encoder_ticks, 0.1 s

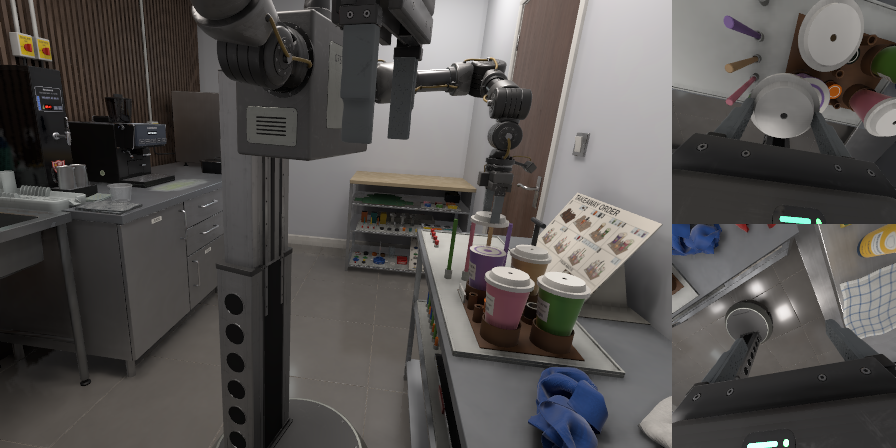R joints -9 125 11 117 -73 30 128, 371 -512 460, 0 0 -100, 0 -100 0, 110. L joints 99 32 -115 112 -69 0 3, 477 234 239, 0 1 -100, 25 -97 -1, 80. Torso joints 902. Base. Camera 462 -822 463, -37 89 -27, 92 39 5
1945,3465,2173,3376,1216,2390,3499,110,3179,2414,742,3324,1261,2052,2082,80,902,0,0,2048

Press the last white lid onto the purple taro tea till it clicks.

1945,3466,2174,3378,1217,2389,3502,110,3143,2346,742,3280,1281,2034,2108,70,902,0,0,2048
